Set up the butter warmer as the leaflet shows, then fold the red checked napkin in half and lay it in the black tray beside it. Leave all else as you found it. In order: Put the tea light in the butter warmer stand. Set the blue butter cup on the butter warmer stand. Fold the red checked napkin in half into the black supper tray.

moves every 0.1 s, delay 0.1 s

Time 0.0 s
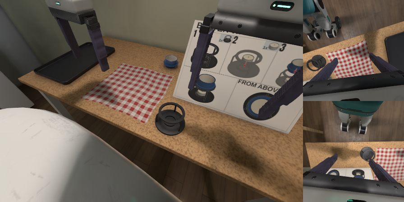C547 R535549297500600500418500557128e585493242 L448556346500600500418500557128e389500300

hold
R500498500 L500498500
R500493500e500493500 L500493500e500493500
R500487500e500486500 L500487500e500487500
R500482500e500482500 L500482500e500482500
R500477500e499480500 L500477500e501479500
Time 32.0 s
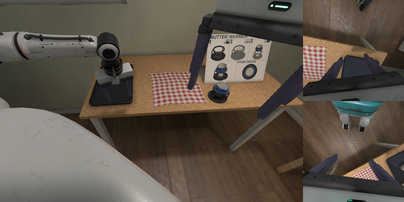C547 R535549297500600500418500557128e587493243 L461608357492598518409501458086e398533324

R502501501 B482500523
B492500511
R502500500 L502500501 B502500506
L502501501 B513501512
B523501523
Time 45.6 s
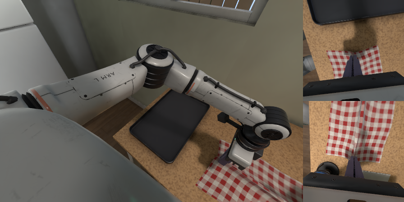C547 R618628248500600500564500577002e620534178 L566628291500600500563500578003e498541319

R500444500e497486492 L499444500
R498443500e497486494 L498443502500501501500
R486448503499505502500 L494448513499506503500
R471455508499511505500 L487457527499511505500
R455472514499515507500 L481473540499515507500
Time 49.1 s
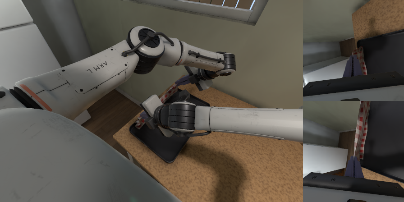C547 R490610330461574555558566452002e579533262 L533610382459574554558566452003e493536323

R521526481497500496500 L522525482499503495500
R521523482497500497500 L521524482499502494500
R520522482497500497500e510507493 L521523482499502494500
R520520483497501496500e509504494 L521520484500503494500
R520519483497501496500e509501494 L520518484500503494500
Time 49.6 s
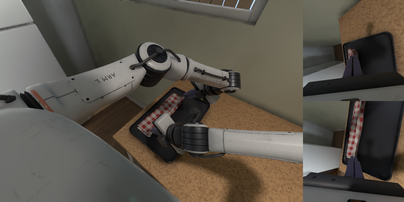C547 R501623320466578552562560449002e586538258 L545623372469578554562560449003e497543319

R519518483497500496500 L520517484499502494500
R519516484497500496500 L519516485499502494500
R515513487497500497500 L516514487500502495500
R511510490498500498500 L512510491500502497500
R506505494 L507505495
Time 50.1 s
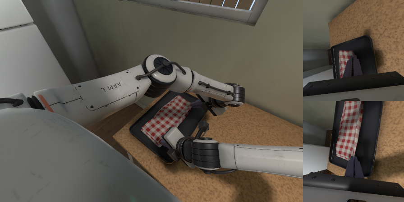C547 R511632312472583548565553446002e591540254 L555632364479581555566553446003e500548316

R502502498
hold
hold
R504500496 L504500497
R508499493e506497495 L509500493
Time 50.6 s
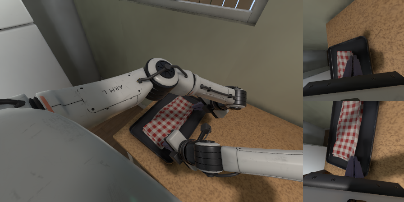C547 R513634310473584548566552446002e592541253 L557634363481582554565552445003e501549314

R510499491e507496494 L511500492
R509500492e507497494 L509500493
Re503499497 L505500496
R501500499 L502500499
hold
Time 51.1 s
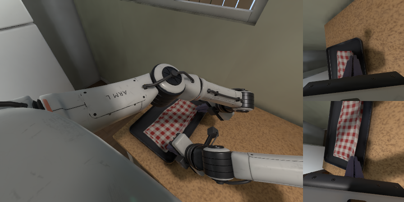C547 R517634307473584548566552446002e596539250 L561633359481582554565552445003e505551310

hold
R500500500500500500514 L500500500500500500513
hold
hold
hold
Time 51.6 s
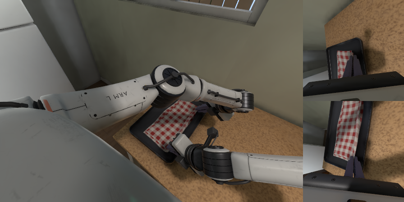C547 R517634307473584548566552446015e596540250 L561634359481582554565552445003e505551310

hold
hold
R501498499499500499500 L501499499500500499500
R507491495495501494500 L507492495496500494500
R512482490491501489500 L513482491491500489500
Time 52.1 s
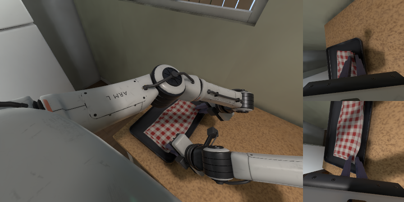C547 R517634306473584547566552445016e596539251 L561634359481582554566552445016e505551310

R511464491490500487500e480444509 L511464492489499488500e479467527
R508448494490500488540e478438503 L507448493490500488540e474460528
R505442495489500488540e487464499 L505442495490500488540e470462526
R503446496489500488540e479458497 L503445497490500489540e472470521
R502460496492499492540e478461497 L503460498492500492540e480480512
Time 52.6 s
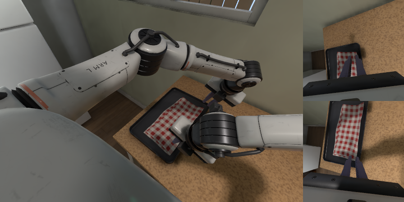C547 R522612303493594532574526438022e588515253 L566612355500592540574526438016e493534324

R500474498496499495536 L501475499495500495540
R501488499498500498500 L501490499498500498536
L501497500
hold
hold
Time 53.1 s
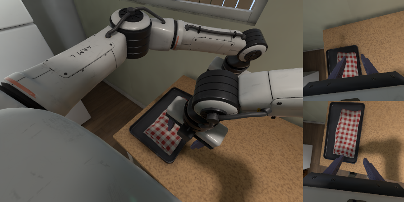C547 R523600302501597524576515437080e582503252 L567600354509594532576515437071e486527327

hold
hold
hold
hold
hold
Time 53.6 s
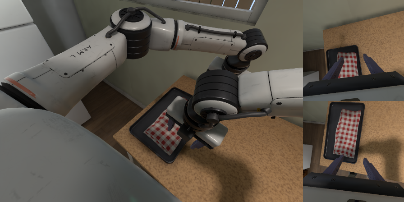C547 R523600302501597524576515437080e582503252 L567600354509594532576515437080e486527327

hold
hold
hold
hold
hold
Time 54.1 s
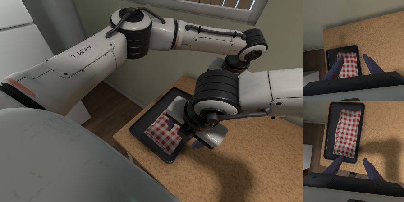C547 R523600302501597524576515437080e582503252 L567600354508594532576515437080e486527327

done
